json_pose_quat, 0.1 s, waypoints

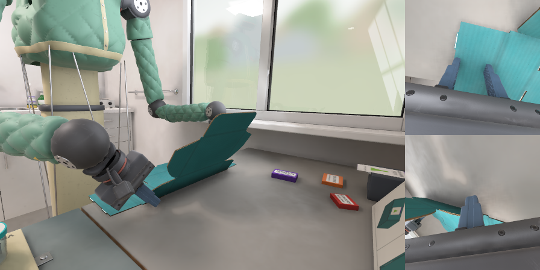R 692 -97 770, 5 66 -75, -7 -75 -66, 0. L 583 325 756, 14 0 -99, 1 -100 0, 44. Base. Camera 1058 -353 1004, -64 75 -17, 76 65 2
{"right": {"position": [0.692, -0.097, 0.770], "rotation": [0.353, -0.934, 0.041, -0.012], "gripper": 0.000}, "left": {"position": [0.583, 0.325, 0.756], "rotation": [0.002, -0.998, -0.003, -0.068], "gripper": 0.044}, "base": [0.000, 0.000, 0.000]}

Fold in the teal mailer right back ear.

{"right": {"position": [0.688, -0.086, 0.770], "rotation": [0.358, -0.933, 0.020, -0.026]}, "left": {"position": [0.583, 0.323, 0.748], "rotation": [-0.002, -0.998, -0.003, -0.069]}}
